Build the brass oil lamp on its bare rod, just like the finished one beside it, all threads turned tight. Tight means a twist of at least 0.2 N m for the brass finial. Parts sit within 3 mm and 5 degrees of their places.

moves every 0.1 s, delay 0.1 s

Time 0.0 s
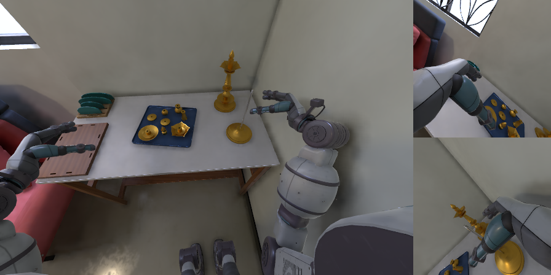C556 R555596359422535552557508582119t521486652i530630654m506630655e563656228 L386598318555544571578504438119t521513652i530370654m506370654e400638168

hold
Li499500500m500502500
Li497500500m500524498
Li494500500m500554482
Li493500499m502566454
Lm503548449
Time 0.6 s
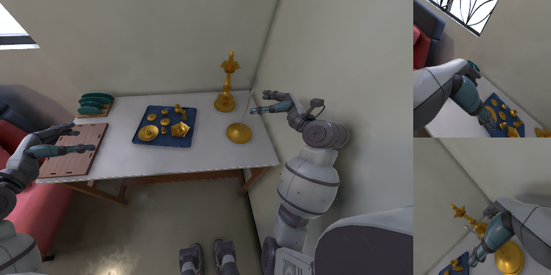C556 R555596359422535552557508582119t521486652i530630654m506630655e563656228 L386598318555544571578504438102t521514652i525371653m505412644e400638168

Lm502521463
hold
Lm500502492
Li499501500m500500494
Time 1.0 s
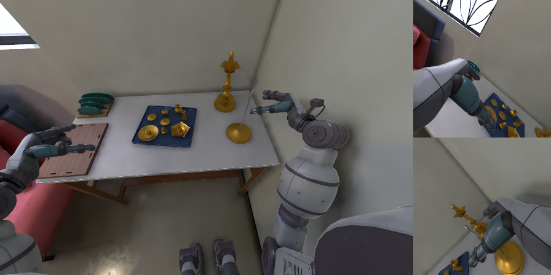C556 R555596359422535551557508582119t521486652i530630654m506630655e563656228 L386598318555544571578504438083t521514652i522375654m508446597e400638168

R499507495500501500500e507500485 L503506506498500501500t500497501i499504500
R496518487500502500500e518498461 L509514516495500503500t500493501i500507500
R494531478500504500500e526494437 L515523526492500506500t500490501i500507499
R493538472500505500500e529487424 L519530533489499508500t500489501i500507499
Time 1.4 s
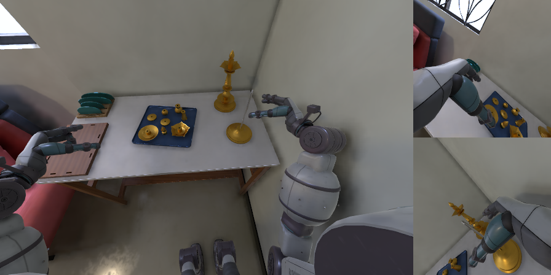C556 R554601355423535553559508580119t521486652i530630654m506630655e566656221 L388602323554548569578503437074t522509653i521383656m508446593e400639171

R492543467500505500500e529481418 L521534537488499508500t500490500i500507499
R492543464501505500500e527475421 L522535539488499509500t500490500i500508500
R493543463500506501500e523471425 L522536539487499509500t500489500i500505500
R494541462500506501500e519468432 L522535539487499509500t500489500i500505500
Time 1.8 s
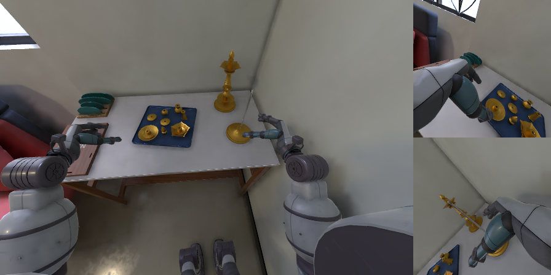C556 R551618342427535559565508575119t521486652i530630654m506630655e577649190 L396617338546565560578502438056t522495653i521392655m508446593e398643186

R495538461500505501500e515466438 L522534539487499509500t500496500i500505500
R496539460500505500500e510466443 L522536538487499508500t500497500
R497532465500504500500e505470454 L519529534490499507500t500498500i500504500
R497525472500503500500e496477465 L515523526492500506500t500486499i501514499m500500497
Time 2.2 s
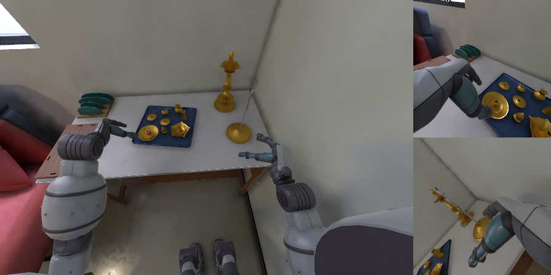C556 R549634326433535565571508570119t521486652i530630654m506630655e582635163 L405632353537580548579500439046t522488653i521398655m508446593e399646207

R498514482500502500500e493486479 L509514516495500504500t500499500i500499500m501500500
R499507492 L504507507t500502500i500496500m500500501
Lm500500502
L500500500500500500500
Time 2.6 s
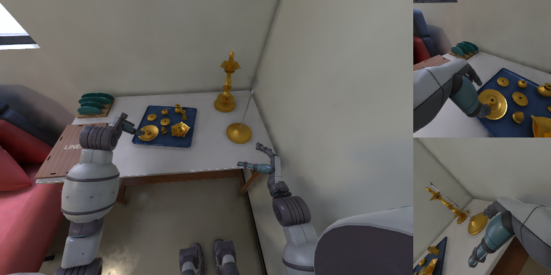C556 R549639320434535567573508568119t521486652i530630654m506630655e580629153 L408638359533584543579500439043t522486653i522399655m508446593e401647216

hold
hold
L503509504t500496500i500502500
L506519508t500493500i500505500
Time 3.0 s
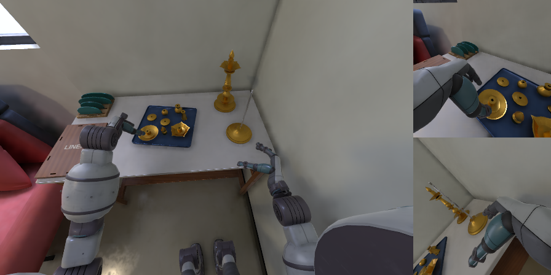C556 R549639321434535567573508568119t521486652i530630654m506630655e580629153 L408639359533584543579500439043t522486653i522398655m508446593e401647217

R500500500 L509525511
L509523511t500495500i500505500
L509521510t500497500i500505500
L507519509t500497500i500505500
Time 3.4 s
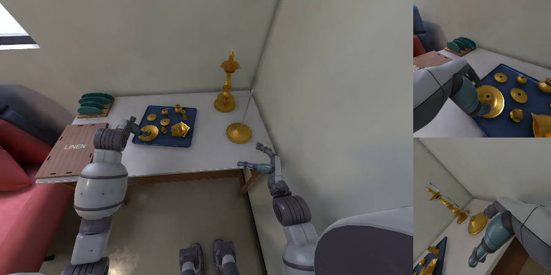C556 R549639320434535567573508568119t521486652i530630654m506630655e580629153 L412649363533584543579500439033t522479653i522405655m508446593e406649217

L507517508t500497500i500505500
L506514507t500496500i500505500
L503508504t500496500i500505500
Lt500496500i500505500
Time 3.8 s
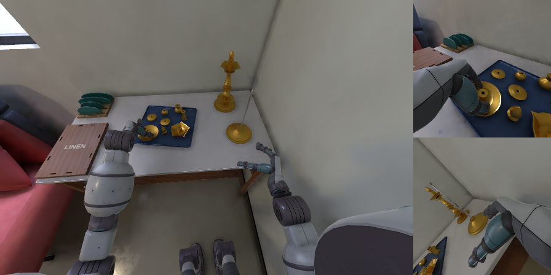C556 R549639320434535567573508568119t521486652i530630654m506630655e580629153 L414654366533584543579500439026t522475653i522410655m508446593e409650218

Lt500496500i501505500
L500500500t500495500i501505500
Lt500495500i501505500
Lt500495500i500504500
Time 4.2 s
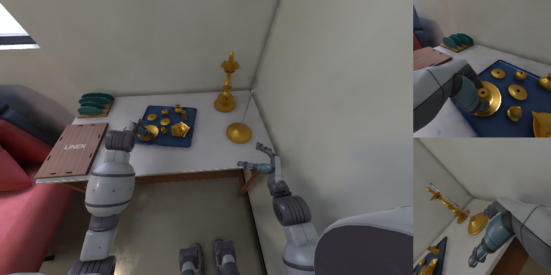C556 R549639320434535567573508568119t521486652i530630654m506630655e580629153 L414654366533584543579500439019t522470653i523416655m508446593e409650218

Lt500495500i500504500
Lt500495500i500504500
Lt499495500i500505500
Lt500495500i500499500
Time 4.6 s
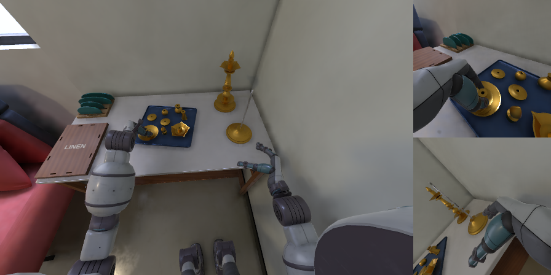C556 R549639320434535567573508568119t521486652i530630654m506630655e580629153 L414654366533584543579500439012t522465654i523419655m508446593e409650218

Lt500497499i501503499
Lt501492497i502509497m500500497
Lt501488496i502515496m500501496
Lt501487496i502515496
L500499500m500500496
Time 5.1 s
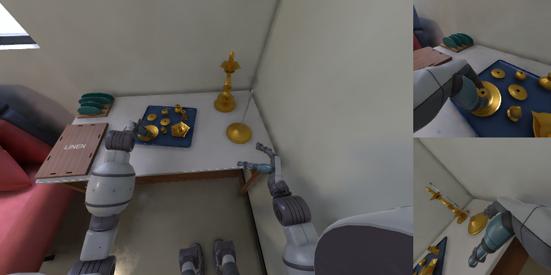C556 R549639320434535567573508568119t521486652i530630654m506630655e580629153 L414655366533584543579500439009t522463653i524421654m508446590e409650218

L500493500m500500496
L500486500m500500496
L500476500m500500496
L499469503e492496515
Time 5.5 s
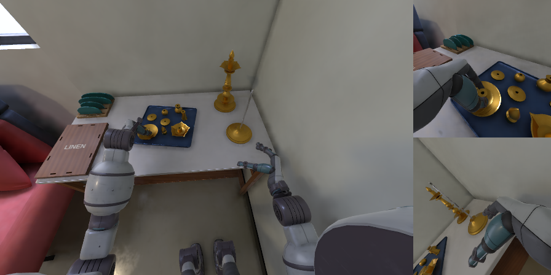C556 R549639320434535567573508568119t521486652i530630654m506630655e580629153 L414650366533584543579500439009t521463653i524421654m509446585e408650220

L498463514t502487497m500500496e490493530
L500462526499501500500
L515463529500504500500m500499497
L532466524500507500500
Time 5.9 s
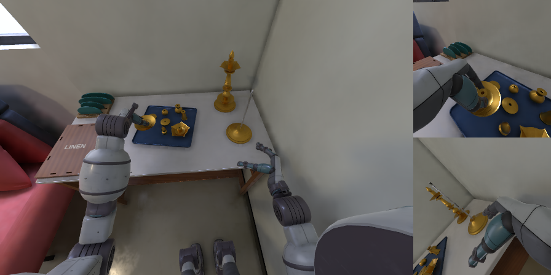C556 R549639320434535567573508568119t521486652i530630654m506630655e580629153 L414636373534584543579500438009t521463653i524421654m509446581e406648230

L546470515500510500500
L550471511500511500500t503486496i502513496m500499499e508494531
L552473509500511500500e510494529
L552473509500511500500e512493530
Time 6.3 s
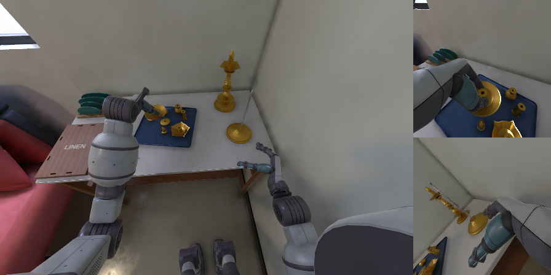C556 R549639321434535567573508568119t521486652i530630654m506630655e580629153 L436623380539584537568500427010t522463653i524421654m509444579e410644248

L552474509500511500500e514493531
L552474509500511499500e516493532
L552474509500511499500e517491533
L552472509500511499500e506485535
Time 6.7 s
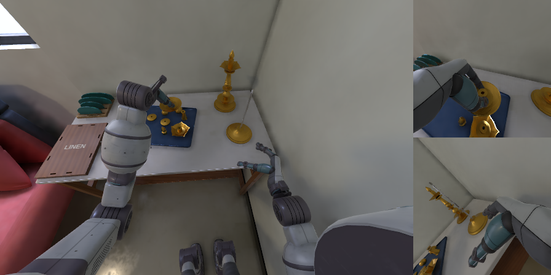C556 R549639320434535567573508568119t521486652i530630654m506630655e580629153 L455614383544584531558500419010t522463653i524421654m509444579e414642258

L552473509500511500500e498480536
L551474509500511500500e501479536
L552474509500511499500e499476537
L552473509500511499500e501474537
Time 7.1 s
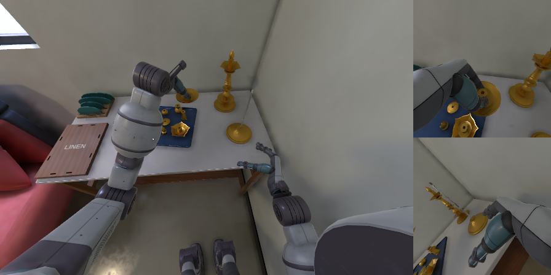C556 R549639320434535567573508568119t521486652i530630654m506630655e580629153 L480602387549584523543500410010t522463653i524421654m509444579e417632276

L551473509500511500500e497470539
L552474509500511499500e496466539
L552475508500511499500e496464538
L553475507500511499500e499461537
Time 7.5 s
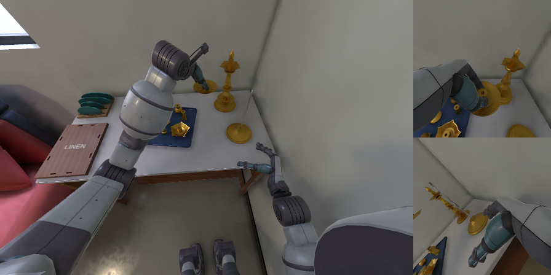C556 R549639320434535567573508568119t521486652i530630654m506630655e580629153 L499593390551584516531500405010t522463653i524421654m509444579e416622289

L554476505501511499500e501460536
L554477503501511499500e498455536
L555480500500511499500e505458532
L554481499500511499500e519469527
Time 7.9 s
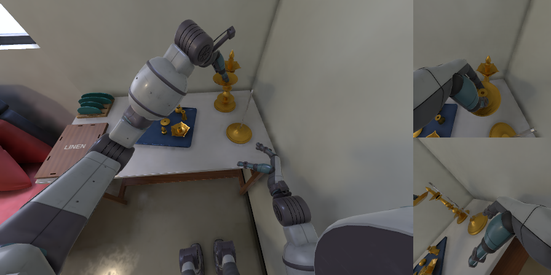C556 R549639320434535567573508568119t521486652i530630654m506630655e580629153 L524583391553584507514500401010t522463653i524421654m509444579e417601307

L555483497500511499500e532481520
L554485495500511499500e535487516
L546486494500509499500e531489512
L534492495500507499500e523493508
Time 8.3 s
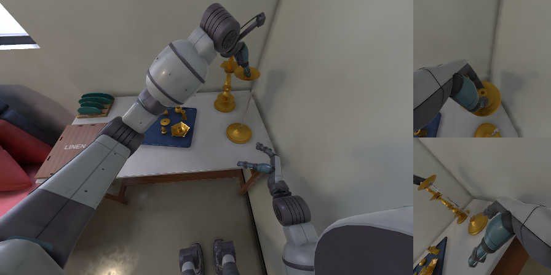C556 R549639321434535567573508568119t521486652i530630654m506630655e580629153 L544578389554584500500500400010t522463653i524421654m509444579e427595313

L518496497e512497504
L505497499
hold
hold
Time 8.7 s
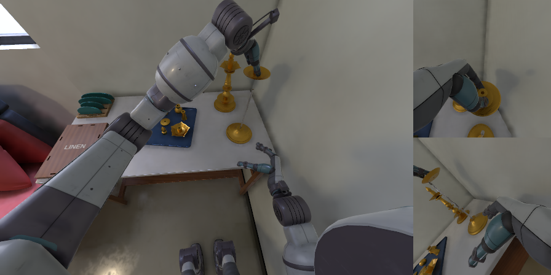C556 R549639320434535567573508568119t521486652i530630654m506630655e580629153 L550576388554584497496500400010t522463653i524421654m509444579e434593316

L496500489
L493501477
L490501466
L489501462
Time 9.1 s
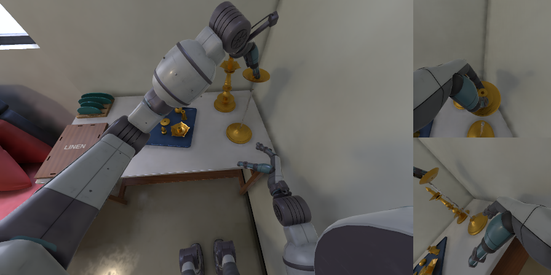C556 R549639320434535567573508568119t521486652i530630654m506630655e580629153 L549577382555584498496500400010t522463653i524421654m509444579e432595314

L490502466
L492504474t503487497
L495506485
L498509494
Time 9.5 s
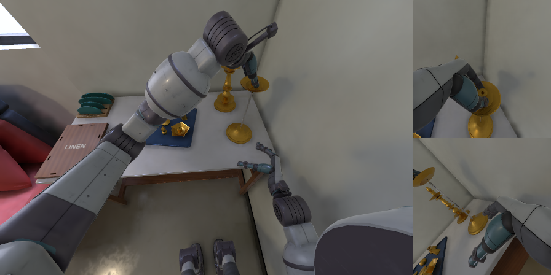C556 R549639320434535567573508568119t521486652i530630654m506630655e581629153 L545578369555584498496501400010t522463653i524421654m509444579e427600310

L500510499e496503497
L500509500
L500505500
hold
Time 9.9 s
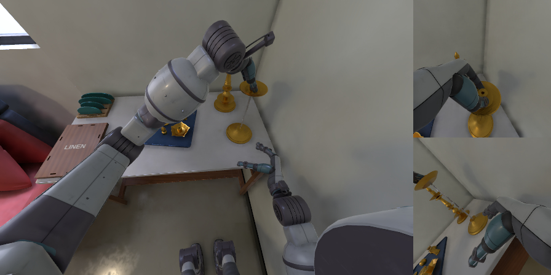C556 R549639320434535567573508568119t521486652i530630654m506630655e580629153 L545582368554584497496500400010t523463653i524421654m509444579e425603308

hold
L500513500
L500528500
L499544500
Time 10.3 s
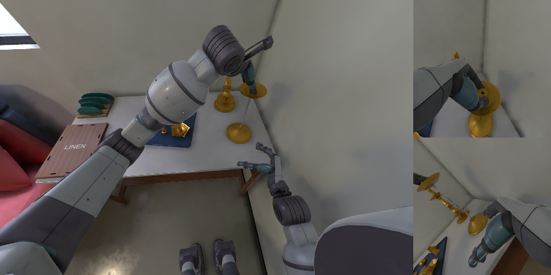C556 R549639321434535567573508568119t521486652i530630654m506630655e580629153 L545586369554584497495500400010t523463653i524421654m509444579e425604308

L499549500e490523479
L500555499e490524478
L500555500e492524477
L500556500e493524476
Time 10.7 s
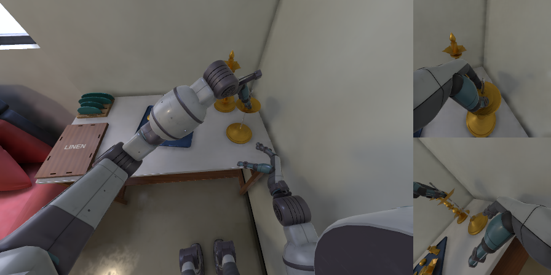C556 R549639320434535567573508568119t521486652i530630654m506630655e580629153 L545606369554584497495500400010t523463653i524421654m509444579e422613300

L500554500e494521477
L500555499e495520477
L500553500e497519478
L500546500e498516482
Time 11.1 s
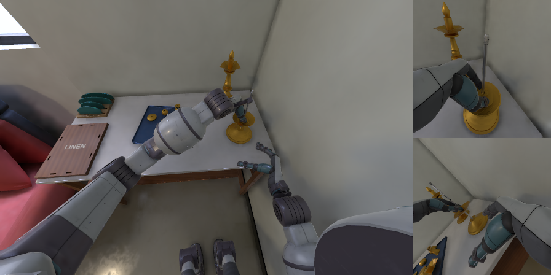C556 R549639320434535567573508568119t521486652i530630654m506630655e580629153 L545630369554584497495500400010t523463653i524421654m509444579e419622290

L500537499e499512486
L500525500
L500516500
L500507500
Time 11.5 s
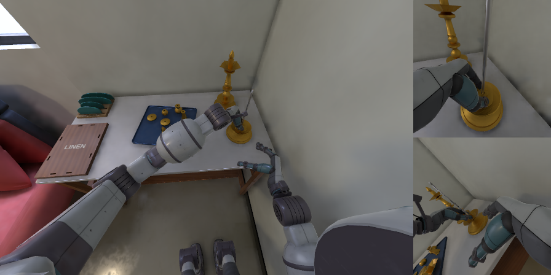C556 R549639320434535567573508568119t521486652i530630654m506630655e580629153 L545644369554584497495500400010t523463653i524421654m509444579e419628284

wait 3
Lt500493498i500506498
L500500500t499500500i500501500
Lt500501500i500499500
L500500500
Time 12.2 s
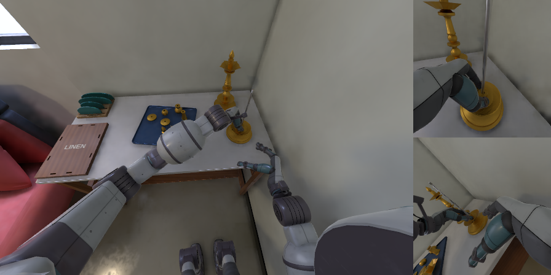C556 R549639320434535567573508568119t521486652i530630654m506630655e580629153 L545644369554584498496500400013t523465653i524420654m509444579e419628283

Lt500501500i500499500
Lt500501500i500499500
Lt500505500i499495500m500500501
Lt500509500i499491500m500501506
Lt499511500i498488500m500502509
Lt499511500i499488500m500502509
Lt498512500i499489500m500500507
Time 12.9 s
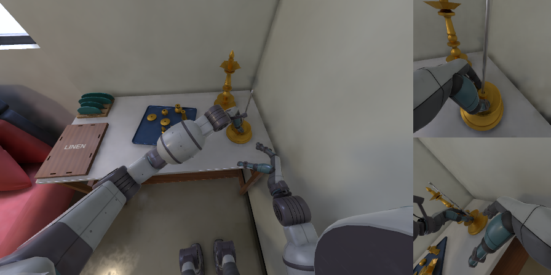C556 R549639320434535567573508568119t521486652i530630654m506630655e580629153 L545644369554584498496500400025t523473653i522411655m509445585e419628283

Lt498516500i499487500m500499505
Lt498516499i499488500
Lt498515499i499489500
Lt498513499i500490500
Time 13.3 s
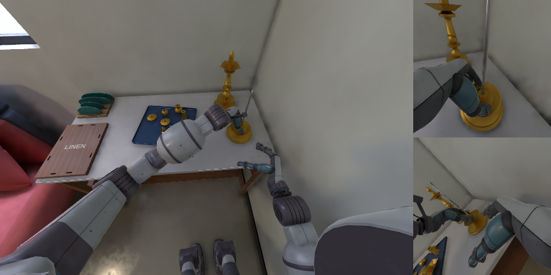C556 R549639321434535567573508568119t521486652i530630654m506630655e580629153 L545643369555584498496500400040t523483653i522400655m509445592e419628284

L500504500i499491500
L496498500t497510500i499491500
L490489500
L483478501i499494499
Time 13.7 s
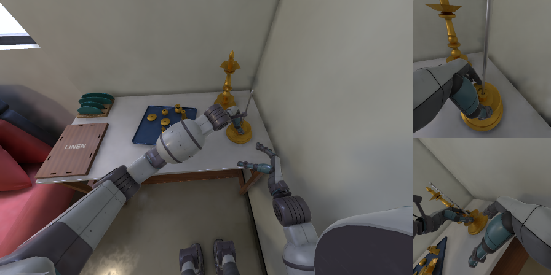C556 R549639320434535567573508568119t521486652i530630654m506630655e580629153 L544642368554584497495500400055t521494653i521392655m509445592e417627284

L478469502t500494501i500502500e481487507
L469469506500498500500t501492501i500504500e476485505
L460474511500496500500i500506500e472487501
L451483516500494500500t501496500i500505500e470490495
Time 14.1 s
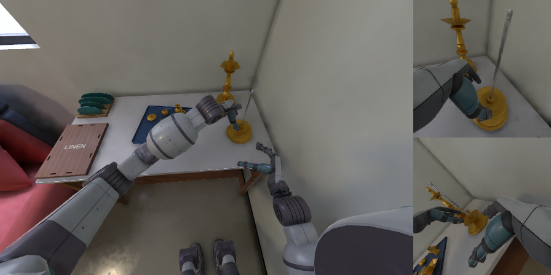C556 R549639320434535567573508568119t521486652i530630654m506630655e580629153 L535632370554584498497500400053t520492653i521391655m509445592e411623286

L448491519499492499500e470493491
L446495522500491499500t501492499i501508500m500500497e471493489
L446497522500491499500t500499500i500501500m500500501e472493489
L446498522500491500500t500501500e473493488
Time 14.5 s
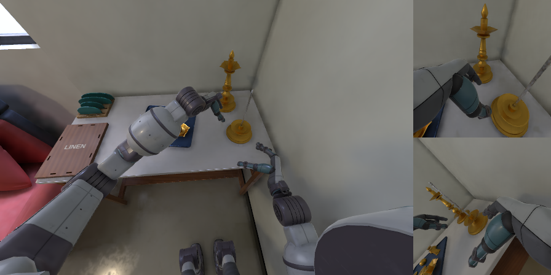C556 R549639320434535567573508568119t521486652i530630654m506630655e581629153 L515627377555583504507500400045t522486653i521398655m509445592e399620282

L446500522500491500500e476493488
L446502522500491500500e477494487
L446505522500491499500e478495487
L447506522501491499500e480495487
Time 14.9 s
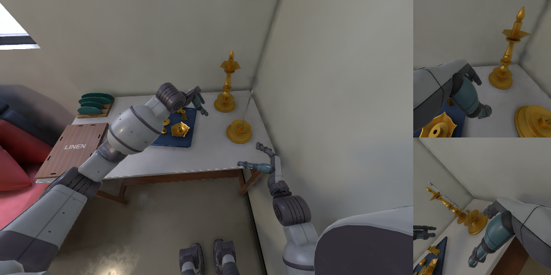C556 R549639321434535567573508568119t521486652i530630654m506630655e580629153 L492627387555583511520500402045t522487653i521397655m509445593e388617278

L447508522501491500500e482495488
L447510522500490500500e484496488
L448513521500490499500e486497489
L449513521501491499500
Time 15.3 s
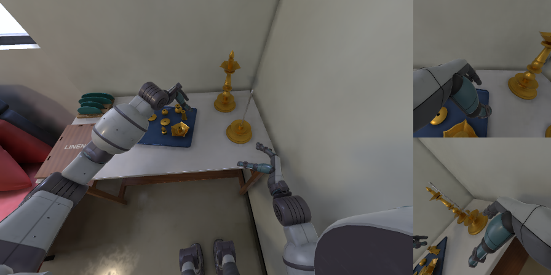C556 R549639320434535567573508568119t521486652i530630654m506630655e581629153 L470630396554582518532500405045t522487653i521397655m509445593e381615273

L450513521501492500500
L456511518500492500500
L467509514500494500500
L481506508500496500500
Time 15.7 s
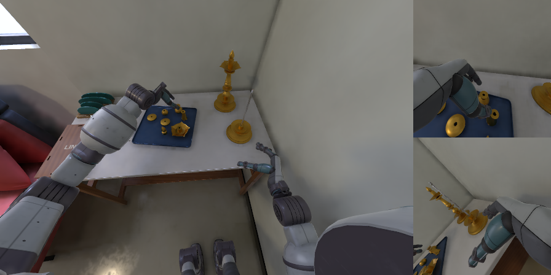C556 R549639320434535567573508568119t521486652i530630654m506630655e581629153 L450635405552582525543500410045t522487653i521397655m509445593e376614269

hold
hold
hold
L507510502t500499500i500501500
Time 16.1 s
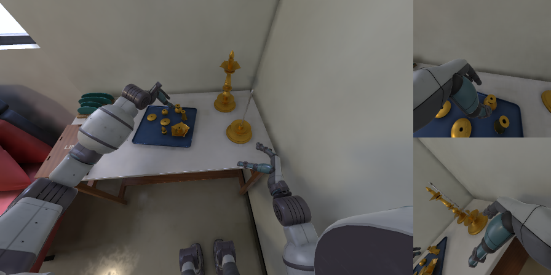C556 R549639320434535567573508568119t521486652i530630654m506630655e580629153 L445636407551582526546500411045t522487653i521397655m509445593e376614268

L513519504t500495500i500505500e510506503
L516524505e512508504
L513519506t500495500i500505500
L512519505t499496500i500505500
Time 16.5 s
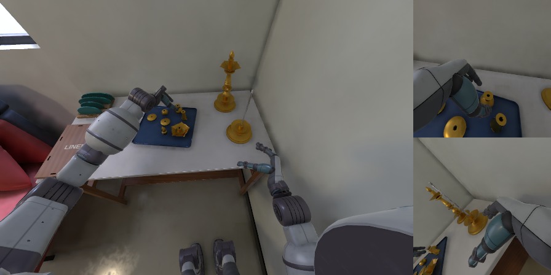C556 R549639320434535567573508568119t521486652i530630654m506630655e580629153 L449642409551582526546500411040t522483653i521401655m509445593e379616270

L510515504t499496500i500505500
L506509502t500496500i501505500
L502503501t500496500i500505500
Lt500496500i500505500
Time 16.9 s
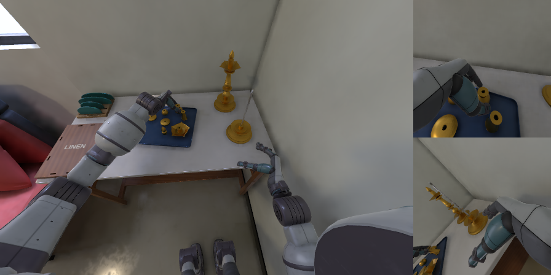C556 R549639320434535567573508568119t521486652i530630654m506630655e580629153 L453648410551582526546500411033t521479653i522406655m509445593e383618270

Lt500496500i500505500
L500500500t500496500i500505500
Lt501496500i501505500
Lt500496500i500505500
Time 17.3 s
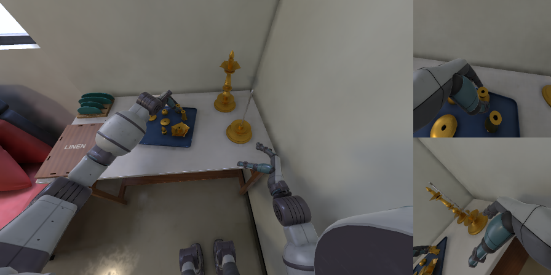C556 R549639320434535567573508568119t521486652i530630654m506630655e580629153 L453648410551582526546500411025t521474653i522412655m509445593e383619271

Lt500496500i500505500
Lt500496500i501505500
Lt500495500i501505500
Lt500495500i501505500
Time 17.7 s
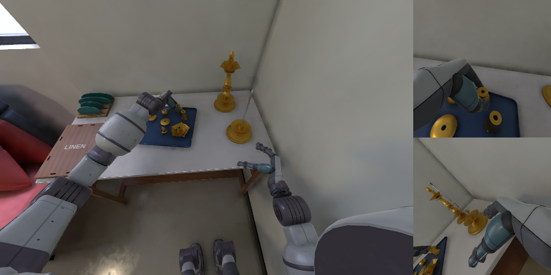C556 R549639320434535567573508568119t521486652i530630654m506630655e580629153 L453648410551582526546500411018t521470653i523418655m509445593e383619271

Lt500495500i499500500
Lt500495500i500499500
Lt500495500
Lt500497499i501505499m500500499
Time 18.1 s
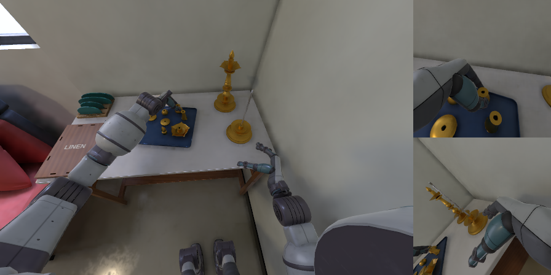C556 R549639320434535567573508568119t521486652i530630654m506630655e580629153 L453648410551582526546500411011t521464654i523419655m509445593e383619271

Lt500493498i501510498m500501496
Lt501488496i502515496
Lt501487496i502514496m500500496
L500499500t501486496i502514496m500500496
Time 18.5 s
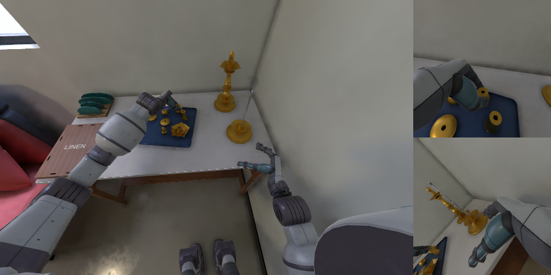C556 R549639320434535567573508568119t521486652i530630654m506630655e580629153 L453648410551582526546500411008t521463653i524422655m509446590e383619270

L500493500m500500496
L500486500m500500496
L500476500t503487496m500500496
L500467499
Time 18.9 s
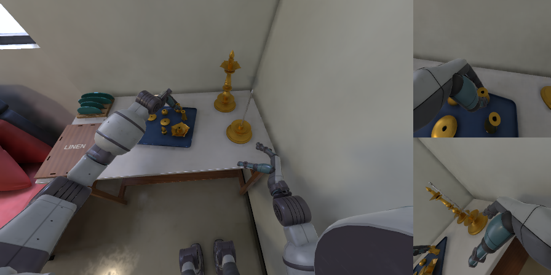C556 R549639320434535567573508568119t521486652i530630654m506630655e580629153 L453645410551582526546500411008t520462653i523422655m509446585e383618271

L502457498t504487497m500500496e492485510
L507451497500501500500e492483512
L520453491500504500500e497487513
L535462484500507500500m500499498e503493513
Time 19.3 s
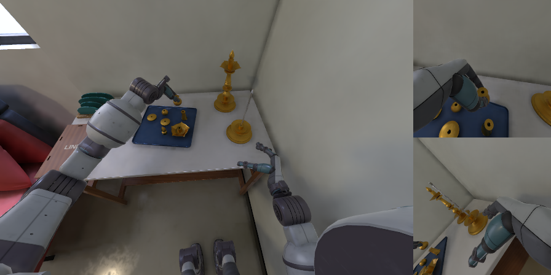C556 R549639320434535567573508568119t521486652i530630654m506630655e580629153 L455628409551582526546500411008t521462653i523422655m509445581e381613274

L544466480500508500500e508495513
L545466480500508500500e510494515
L545465480500507500500e512493517
L545468480499507500500e513494518
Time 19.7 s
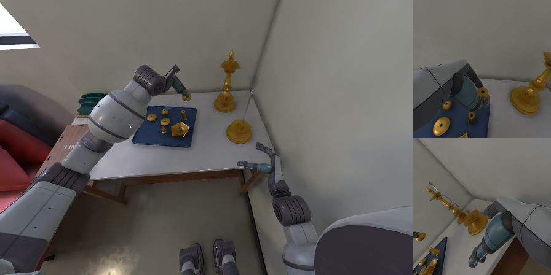C556 R549639321434535567573508568119t521486652i530630654m506630655e580629153 L473614401554582521536500407009t521462653i523422655m509444579e383611280

L544466480500508500500e515493520
L545466480500508500500e516492521
L545468480499508500500e518492522
L545466480500508500500e520490523
